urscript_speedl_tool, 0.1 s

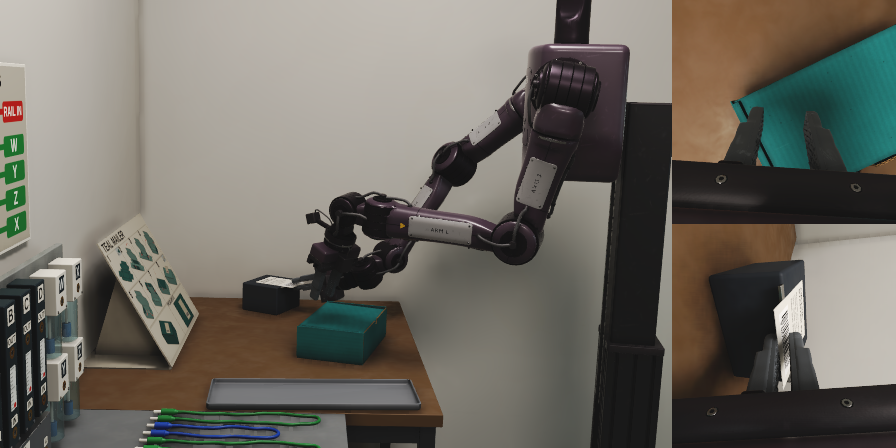R -87 511 2138, -85 26 45, -23 -96 12, 9. L -17 447 1798, -25 94 25, 72 1 70, 35. Base. Camera 589, 0 16 99, 100 -3 0

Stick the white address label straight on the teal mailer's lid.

speedl(in_tool([-0.001, 0.004, -0.008, -0.01, -0.02, -0.02]), a=5) # right
rq_move(255) # right
speedl(in_tool([-0.004, -0.001, -0.004, 0.00, 0.00, 0.00]), a=5) # left
rq_move(173) # left
set_base([0.000, 0.000, 0.00])
